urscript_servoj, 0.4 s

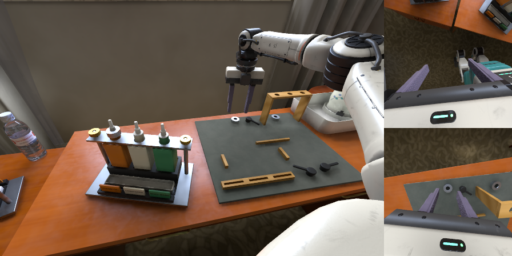R joints 112 54 -122 50 -71 88 32, 530 -539 73, -1 0 -100, -64 -77 0, 56. L joints 6 138 33 99 -32 109 -147, 281 301 366, 0 0 -100, 0 -100 0, 128. Torso joints 207. Base. Head -34 37. Camera 142 -49 430, 66 -44 -61, -56 -83 0
servoj([1.9587, 0.9379, -2.1275, 0.8779, -1.2466, 1.5429, 0.5658]) # right
rq_move(143) # right
servoj([0.1109, 2.4032, 0.5777, 1.7314, -0.5581, 1.9083, -2.5718]) # left
rq_move(0) # left
set_torso([0.207])
set_base([0.000, 0.000, 0.0000])
set_head([-0.5932, 0.6520])

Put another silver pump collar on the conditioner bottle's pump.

servoj([1.9379, 0.9405, -2.1260, 0.8785, -1.2470, 1.5203, 0.5632]) # right
servoj([0.1101, 2.4040, 0.5780, 1.7312, -0.5580, 1.9086, -2.5719]) # left
set_base([0.000, 0.000, -0.0001])
set_head([-0.5916, 0.6516])
